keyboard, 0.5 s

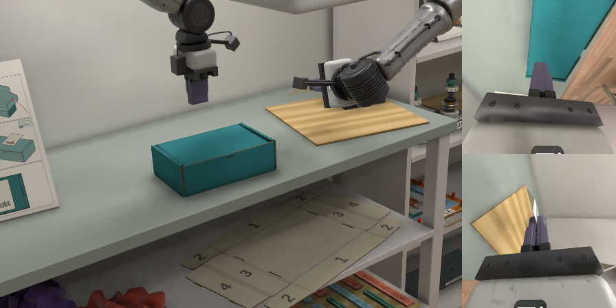R 166 459 1459, -42 26 87, -11 -97 23, 0. L -92 446 1374, 0 100 -1, 50 -1 -87, 0. Base. Camera 603, -2 39 92, 100 5 0

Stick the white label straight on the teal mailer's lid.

R> a75 f4 s87 q2 x1
